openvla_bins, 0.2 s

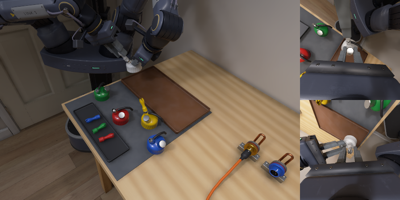R -108 -172 700, 53 49 70, -79 -1 61, 22. L -51 -150 717, -44 23 87, 42 -80 43, 21. Camera 545, 8 -71 -70

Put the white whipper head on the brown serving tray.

128 129 128 128 128 128 1 128 128 128 128 128 128 0
